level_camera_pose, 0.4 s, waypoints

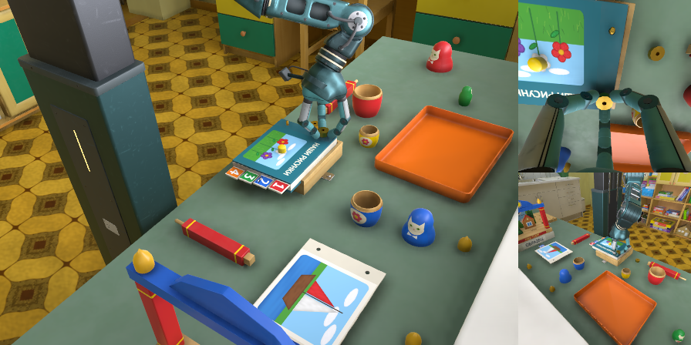R 100 596 878, 0 100 1, 87 0 49, 20, tips 0 -19 151, 15 9 151, -16 9 151. Base. Camera 670, -5 63 78, 100 7 0
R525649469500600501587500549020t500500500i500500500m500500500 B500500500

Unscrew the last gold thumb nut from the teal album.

R525649469499600500512500599005t500513494i483490490m519489488
